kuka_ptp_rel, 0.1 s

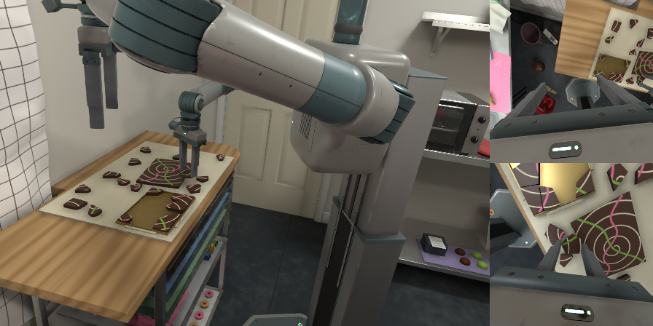R joints 49 70 -72 130 66 -83 20, 408 -362 64, 0 0 -100, 64 -77 0, 51. L joints 109 28 -88 97 108 -98 71, 586 104 413, 0 0 -100, 0 -100 0, 128. Torso joints 802. Base. Camera 421 842 634, -17 -90 -40, -99 14 10

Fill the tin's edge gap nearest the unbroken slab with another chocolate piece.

R: PTP_REL {A1 -0.03, A2 -3.85, A3 1.05, A4 -1.54, A5 -0.50, A6 -2.36, A7 11.60}
R: GRIP(46.2)
